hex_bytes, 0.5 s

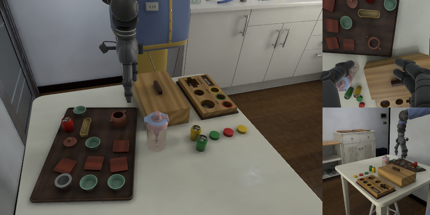R -95 460 699, 1 100 1, -6 -1 100, 100, tips 0 -67 177, 15 56 178, -15 56 178. Camera 636, 2 62 78, 100 -3 0

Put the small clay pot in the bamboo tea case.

A2F749A567FB7FF4258798008BE7FF8007A17FF8007A17FF
